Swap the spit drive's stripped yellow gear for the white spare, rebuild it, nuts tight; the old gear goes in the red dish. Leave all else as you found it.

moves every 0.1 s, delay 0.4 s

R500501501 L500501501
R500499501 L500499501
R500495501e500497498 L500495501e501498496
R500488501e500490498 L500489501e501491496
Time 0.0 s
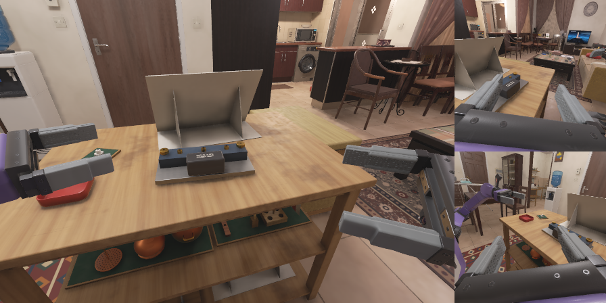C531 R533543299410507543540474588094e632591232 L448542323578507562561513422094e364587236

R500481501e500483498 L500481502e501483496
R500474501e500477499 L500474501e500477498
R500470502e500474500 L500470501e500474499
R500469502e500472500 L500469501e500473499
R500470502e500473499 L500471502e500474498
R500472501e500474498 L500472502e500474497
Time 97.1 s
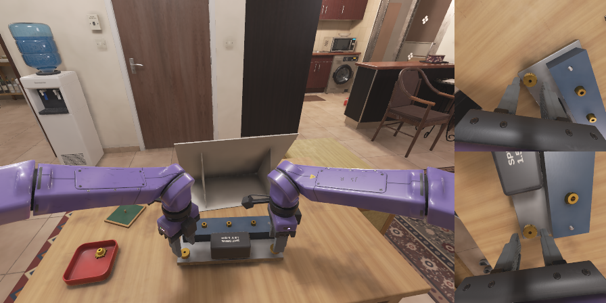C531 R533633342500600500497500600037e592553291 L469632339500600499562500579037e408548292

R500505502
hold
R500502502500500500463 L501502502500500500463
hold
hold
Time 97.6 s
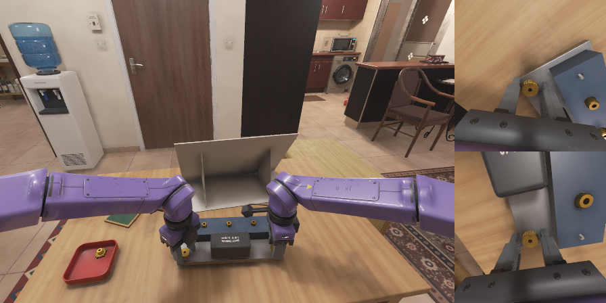C531 R533639342500600500497500600037e592556293 L468639339500600499562500579037e409551294

hold
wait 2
R500493501 L500494501
R500485501 L500486501
R500478501 L500477501
R500474501 L500474501
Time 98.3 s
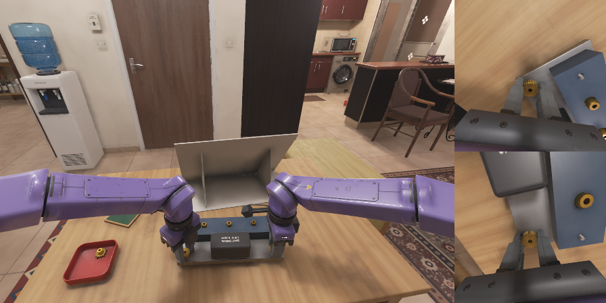C531 R533639342500600500497500600026e592557293 L469639339500600499562500579026e409551294

R499473504 L500472504
R499473509 L500473510
R497478521 L500478522
R496485533 L501485535
R495493542 L501494543
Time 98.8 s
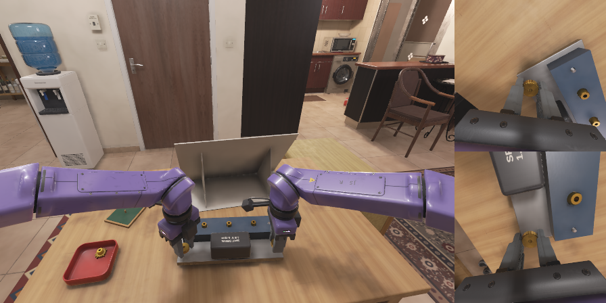C531 R533633342500600500497500600026e593554292 L469632339500600500562500579026e408549293

R495501544 L501501544
R496506537 L500507537
R497509527 L500509527
R498510516 L500510516
R499509508 L500509509
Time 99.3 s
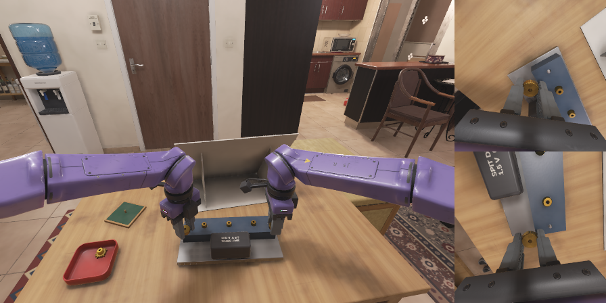C531 R532625351500600499497501600026e588552293 L469625349500600499562501579026e412548294

hold
R500504502
hold
L500502501
hold
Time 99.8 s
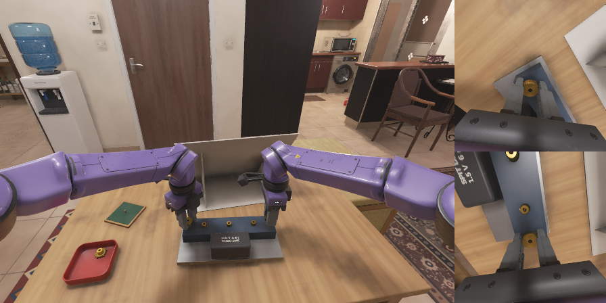C531 R531628359500600500497500600026e581556298 L469628357500600499562500579026e417552298

hold
R500503502 L500503501
R500504502 L500504502
R500505502 L500505502
L500505502
R499504502
R499504502 L500504501499504500500
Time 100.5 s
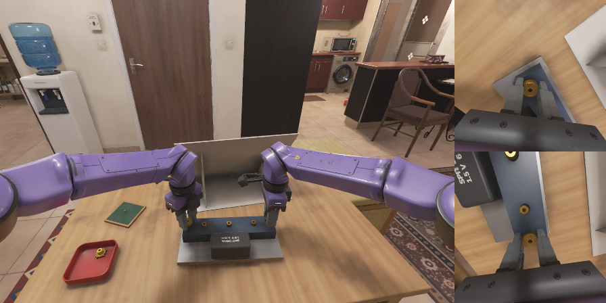C531 R531629359500600500497500600026e581557298 L469629357500600499562500579026e417552298

R499504502 L500503501500523500500
R500504502500504500500 L500503502500545500500
R500503502500523500500 L501502502500564500500
R500502502500546500500e503491495 L501502502500573499500
R500502502500564500500 L501502502500577499500
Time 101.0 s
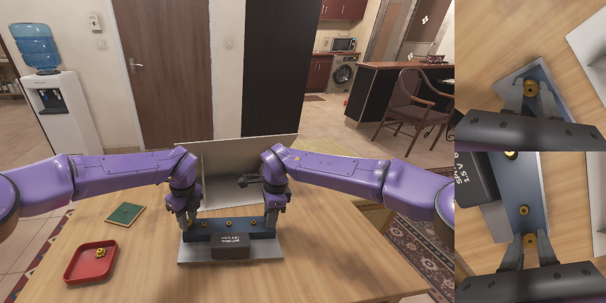C531 R531630360500600500497500600026e581557298 L469630357500600499562500578026e417553298

R500502502500573500500 L501502502499578499500
R500502502500576500500 L501502502499578499500
R500502502500578500500 L501502502499578499500
R500502502500578500500 L501502502500578499500
R500502502500578500500 L501502502500578498500e493495495
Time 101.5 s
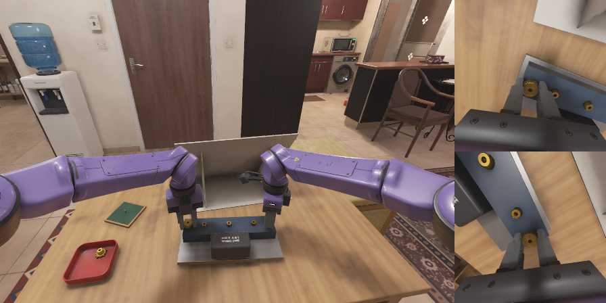C531 R531630360500600500533500594026e581557298 L469630357500600499599500514026e416554299

R499502502500578500500e501489494 L501502502500575498500
R499502502500578500500 L501502502499571499500
R500502502500575500500 L501502502499568499500
R500502502500572500500 L501502502499566499500
R500502502500570500500 L501502502499565499500
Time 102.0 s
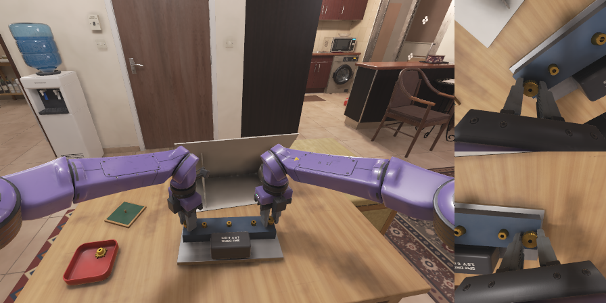C531 R531630360500600500598500521026e581556298 L469630357499600499562500422026e416556299

R500502502500569500500 L501502502499565499500
R500502502500568500500 L501502502499565499500
R500502502499568500500 L501502502499566499500
R500502502499568500500 L501502502499566499500
R500502502500568500500e500488494 L501502502499565499500
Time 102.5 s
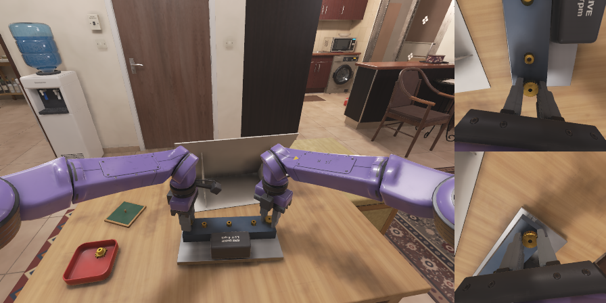C531 R531630360500600500571500430026e579554298 L469630357500600500475499403026e415556299

R500502502500568500500 L501502502499565499500
R500502502500568500500 L501502502500562499500
R500502502499568500500 L501502502500546499500
R500502502499565500500
R500502502500548500500
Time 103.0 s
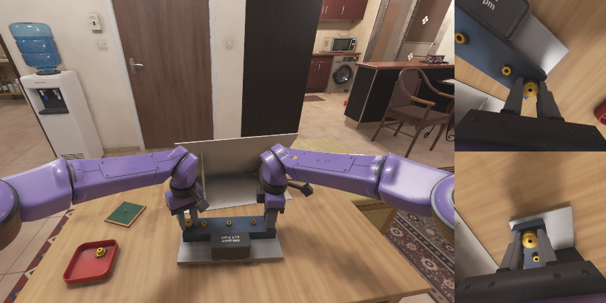C531 R531630360500600500488500401026e578553297 L469630357500600499410500457026e415557299

R500502502500528500500 L501501502500504500500
hold
hold
hold
hold
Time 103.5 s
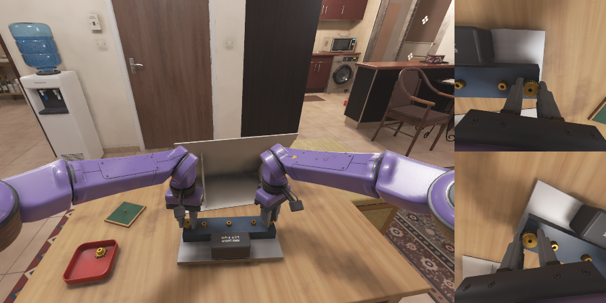C531 R531630360500600500417500444026e576551297 L469630357500600499401500512026e415557299

R500502502500500500510 L501502502500500499510
hold
hold
hold
R500501502499496500500 L500501501499495500500
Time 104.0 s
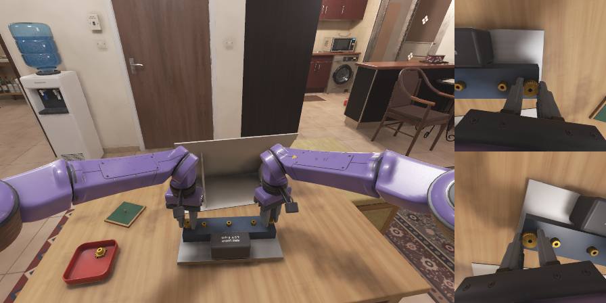C531 R531630360500600500412500453026e576551297 L469630357499600499401500513026e415557299

R500501502499477500500 L500501501499476500500
R500501502500455500500 L500501502500454501500
R500502502500436500500 L500502502500436501500e497491495
R500501502500427500500 L500502502500427501500
R500501501500424500500 L500501501500424501500
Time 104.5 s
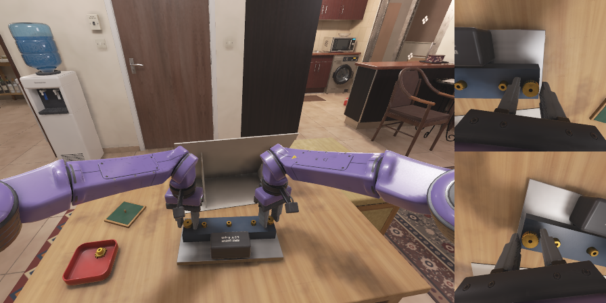C531 R531630360500600500413500451036e576551297 L469630357500600499401500511036e414557299

R500501502500423500500 L500502502500422501500
R499502502500422500500 L500501502500422501500
R500502502500422500500 L500502502500422500500
R500502502500422500500e507495496 L500501502500422500500
R500501502500422500500 L500502501500422500500
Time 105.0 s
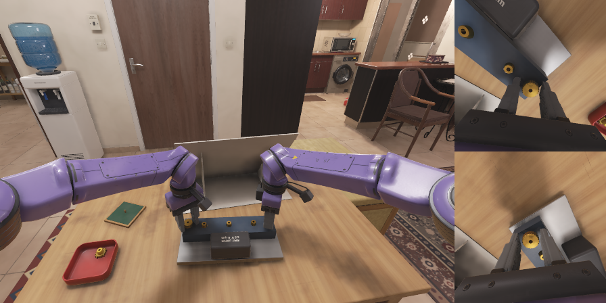C531 R531630360500600500478500402036e578553297 L469630357500600499426499433036e415557299

R499501502500422500500 L500501501500422501500
R499502502500422500500 L500502502500422501500
R500502502500422500500 L500501502500422501500e499489494
R500502502500422500500 L500502502500422501500
R500501501500422500500 L500501502500422501500
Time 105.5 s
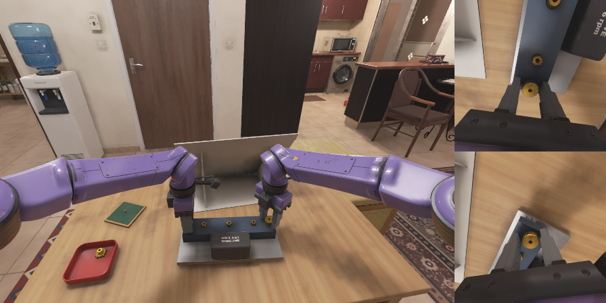C531 R531630360500600500573500432036e579554298 L469630357500600499520499402036e415556299

R500501501499422500500 L501501501500422501500
R500501502500422500500 L500501502500422501500
R500501502500422500500 L500502502500422501500
R500502502500422500500 L500502502500422500500
R500502502500422500500 L500501502500422500500
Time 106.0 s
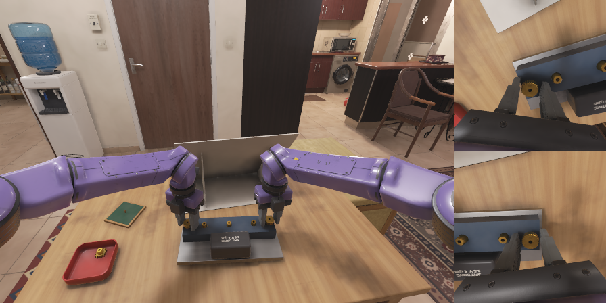C531 R531630360500600500596500529036e580556298 L469630357500600499595500468036e416555299

R500502502499422500500 L500501502500422500500e499488494
R500501502499422500500 L500501502500422501500
R500501502500422500500 L500502501499422501500
R500501502500422500500 L500502501499422501500
R500502502500422500500 L500502502500422501500
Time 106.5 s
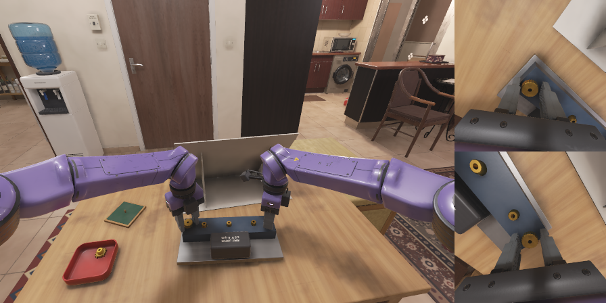C531 R531630360500600500524500597036e581557298 L469630357500600499576500565036e417554298

R499502502500422500500 L500501502500422501500
R499502502500422500500 L500501502500422501500
R500501501499425500500 L500501502500425500500
R500501501499445500500 L500502502500445500500
R500501501499467500500 L501502502500467500500
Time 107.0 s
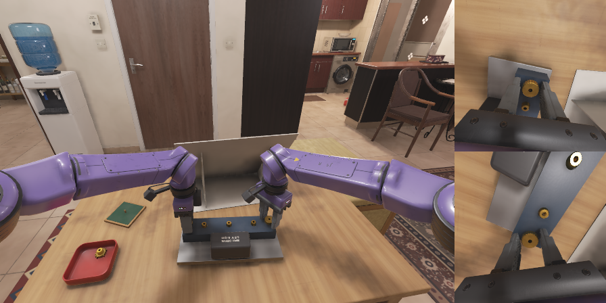C531 R531630360500600500428500570036e582558299 L469630357500600499482501598036e418552298

R500502502
R500502502500495500464e504491495 L500501502499495500464
hold
hold
hold
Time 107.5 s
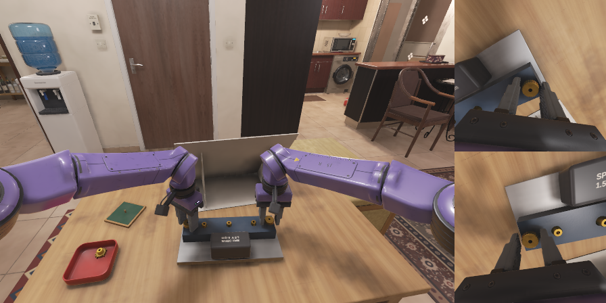C531 R531630360500600500400500499036e582559299 L469630357500600499418501557036e420550298

R500501502500504500500 L500501501500504500500
R500501502500523500500 L500501501500523500500
R500501502500546500500 L500501501500545500500
R500501502500564500500 L500501501500564499500
R500501502500573500500 L500501501500572499500
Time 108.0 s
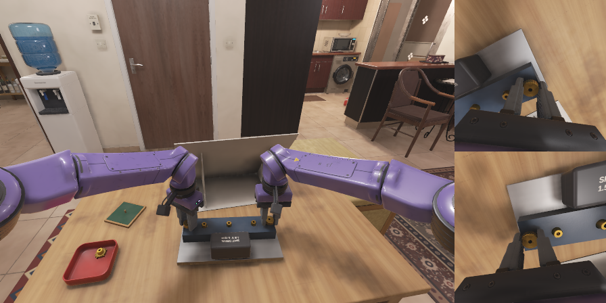C531 R531630360500600500400500496027e581558298 L469630357500600499417501555027e420550298

R500501502500575500500 L500501501500576499500
R500501502500577500500 L500501501500576499500
R500501502500577499500 L500502501499577499500e493497496
R500501502500577499500 L500502502499577499500
R500501502500577500500 L500502502500577499500
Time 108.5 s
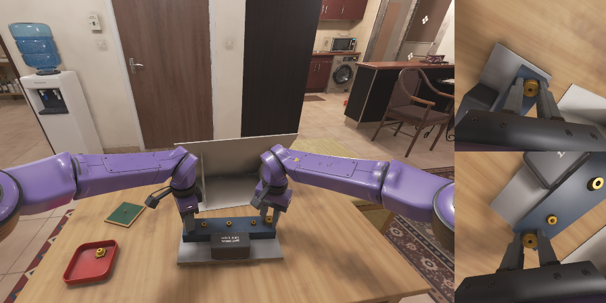C531 R531631360500600500419500558026e581558298 L469630357500600499467501595027e419552298

R500501502500577500500e503490495 L500501502500577499500
R500501502500578500500 L500501502500577499500
R499501502500578500500 L500502502500578499500
R499501502500578500500 L500502502500578499500
R500501502500577500500 L500502502500578499500
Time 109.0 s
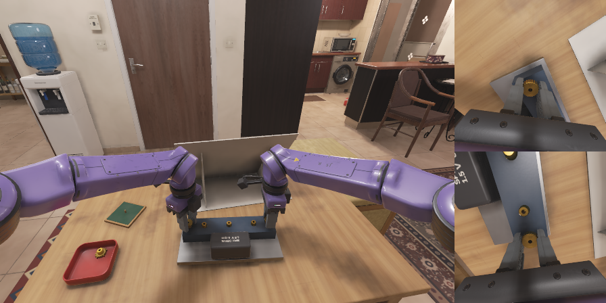C531 R531631360500600500508500600026e581558299 L469630357500600499564500577027e417553298

R500501502500577500500 L501502502500577499500
R500501502500577500500 L501501502500577499500
R500501502499577500500e501489494 L501501502500577499500
R500501502499578500500 L501502502500577499500
R500501502500578500500 L501502502499577498500
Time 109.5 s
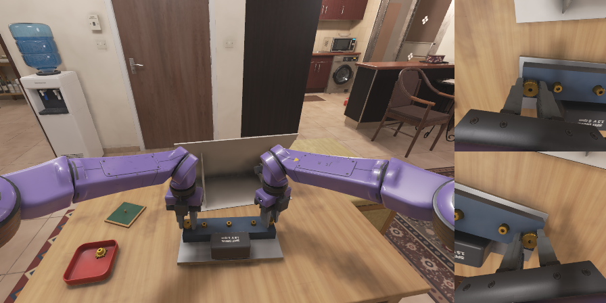C531 R531631360500600500590500545026e581556298 L469630357500600499599500485027e416555299

R500501502500578500500 L501502502499578498500
R500501502500577500500 L501502502499578499500
R500501502500577500500 L501501502499577499500
R500501502500577500500 L501501502499577499500
R500501502500577500500 L501501502499577499500e496494496
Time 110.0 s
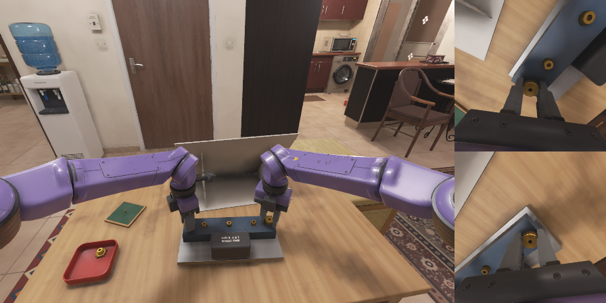C531 R531631360500600500584500446026e580555298 L469630357499600499538500408027e415556299

R500501502500578500500 L501501502499577499500
R500501502500578500500 L501501501499577499500
R500501502500578500500 L501501501500577499500
R500501502500573500500e498487494 L501501501500574499500
R500501502500554500500 L501501501500555499500
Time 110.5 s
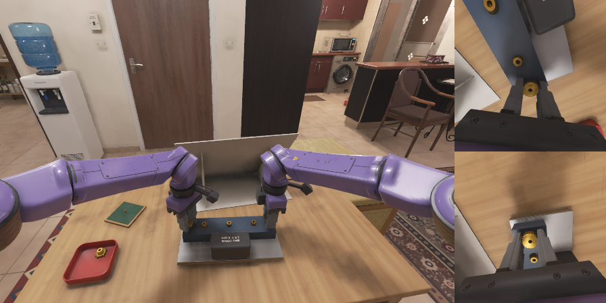C531 R531631360500600500497500400026e579554297 L469630357500600499440499420026e415557299

R500501502500532500500
hold
hold
hold
hold
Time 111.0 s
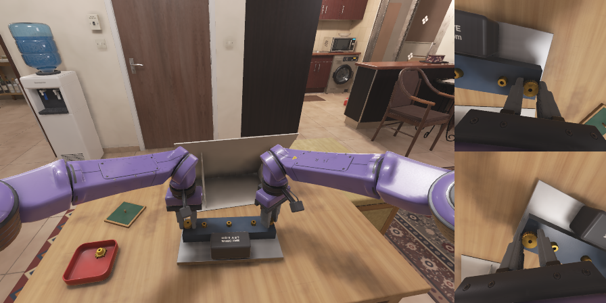C531 R531631360500600500419500442026e577552297 L469630357500600499400500499026e415557299

R500501502500500500510 L501501501499500500510
R500501502500500500509 L501501501499500500509
hold
L500502502
R500502502499496500500 L500502502500496500500
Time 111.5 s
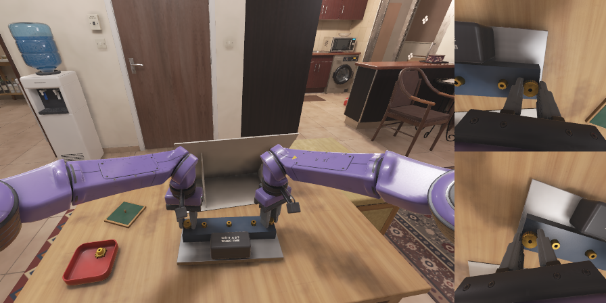C531 R531631360500600500414500448027e577551297 L469630357500600499400500506026e414557299

R500502502499477500500 L500502502500477500500
R500502502500455500500 L500501502500455500500
R500501502500436500500 L500501502500436500500
R500501501500427500500 L500501502500427501500
R499501501500424500500 L500502502500424501500
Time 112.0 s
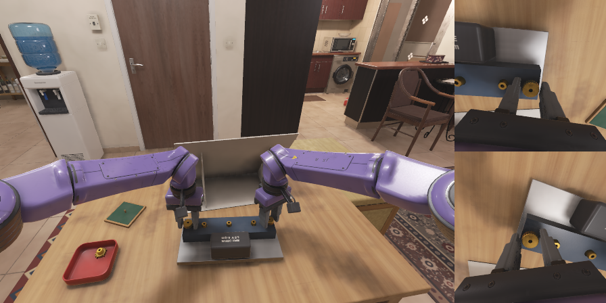C531 R531630360500600500416500446035e577551297 L469630357500600499400500505035e415557299

R500502502500423500500 L500502502500423501500
R500502502500422500500 L500502502500422501500e497490494
R500502502500422500500 L500501502500422501500
R500501502500422500500 L500501502500422501500
R500501502500422500500 L500501501500422501500
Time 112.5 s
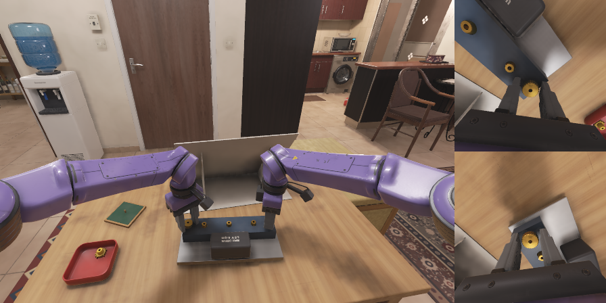C531 R531630360500600500484500401035e578553297 L469630357500600499430499428035e415557299

R500502502500422500500 L500502501500422501500
R500502502500422500500 L500502501500422501500
R500501502500422500500 L500502502500422501500
R500501502500422500500e506494496 L500501502500422501500
R500501502500422500500 L500501502500422500500
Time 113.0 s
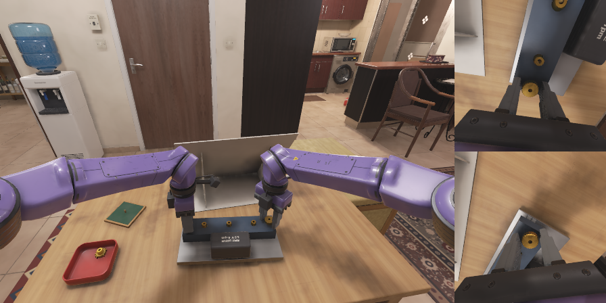C531 R531630360500600500577500436035e579555298 L469630357500600499526499404035e416556299

R499502502500422500500 L500501502500422500500
R499502502500422500500 L500501502500422501500
R500502502500422500500 L500501502500422501500e499489494
R500501502499422500500 L501502502500422501500
R500501501499422500500 L501502501500422501500
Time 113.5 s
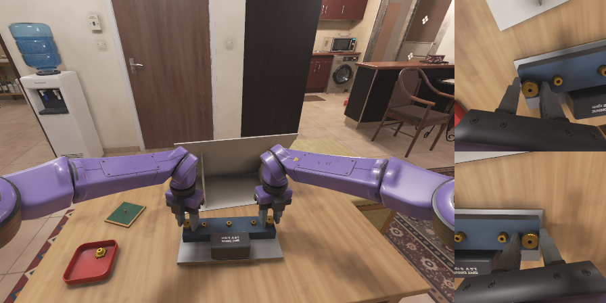C531 R531631360500600500594500534035e580556298 L469630357500600499596500474035e416555299

R500501502499422500500 L500502501500423501500
R500502502500422500500 L500501502500423501500
R500502502500422500500 L500501502499422501500
R499501502500422501500 L500501502500422500500e500488494
R499501502500422500500 L500501502500422501500
